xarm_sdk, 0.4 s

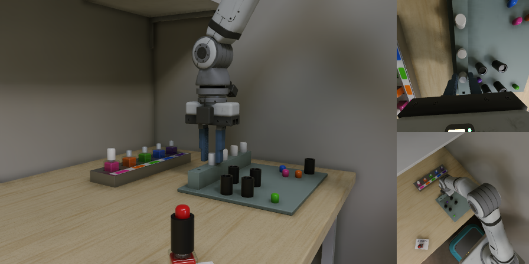R 588 -73 62, -1 0 -100, -100 -3 1, 25. Camera 239 583 225, 50 -85 -14, -86 -51 1
arm.set_servo_cartesian([587.8, -73.4, 62.4, 179.5, -0.1, -88.3])
arm.set_gripper_position(197)

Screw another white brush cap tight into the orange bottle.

arm.set_servo_cartesian([588.1, -74.1, 59.7, 180.0, -0.3, -88.3])
arm.set_gripper_position(4)
